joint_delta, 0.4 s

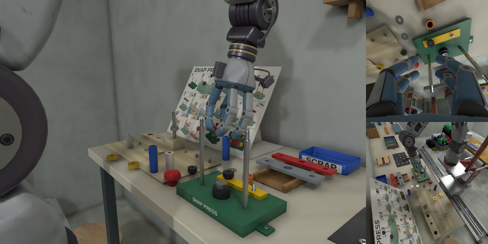R joints -7 22 112 7 62 111, 718 77 962, -27 7 -96, -31 -95 2, 35, tips 18 -26 147, 18 25 146, -18 26 146, -18 -25 146. Torso joints 374. Camera 325 -316 1104, 57 79 -22, 81 -59 -2

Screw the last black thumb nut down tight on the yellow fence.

R434496505438483315500t500500499i500501500m500500500r500500500
